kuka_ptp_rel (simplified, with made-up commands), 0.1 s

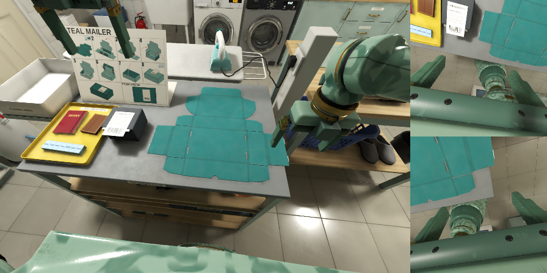R joints 95 51 -86 124 129 -113 109, 389 -200 183, 0 1 -100, 1 -100 -1, 110. L joints 138 47 -111 98 160 -120 88, 448 262 365, 0 0 -100, 0 -100 0, 110. Torso joints 358. Base. Head 6 53. Camera 132 8 525, 59 7 -80, 11 -99 0

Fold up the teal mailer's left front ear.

R: PTP_REL {A1 -0.92, A2 0.02, A3 -0.09, A4 0.00, A5 -1.16, A6 0.49, A7 -0.32}
L: PTP_REL {A1 -1.43, A2 0.83, A3 0.29, A4 2.28, A5 -2.29, A6 2.05, A7 0.20}
